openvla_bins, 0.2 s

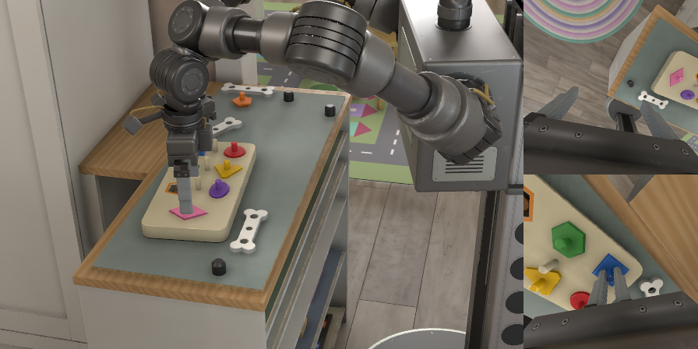R -154 -73 2038, 4 86 51, -68 -35 64, 13. L -123 22 1481, 4 86 51, 2 -51 86, 110. Base. Camera 1024, -4 -86 -51

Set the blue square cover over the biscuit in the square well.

128 128 128 128 126 127 71 128 128 128 128 128 128 255 128 128 128
